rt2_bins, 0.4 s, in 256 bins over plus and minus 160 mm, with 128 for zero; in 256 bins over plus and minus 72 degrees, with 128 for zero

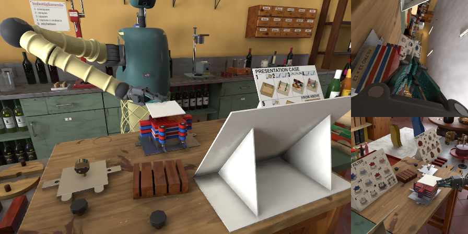R 655 15 145, 69 72 -7, 11 0 99, 3. Base. Camera 1468 -117 388, -91 22 -36, 23 97 0

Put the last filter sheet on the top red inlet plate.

0 124 128 122 127 125 130 255 128 128 128
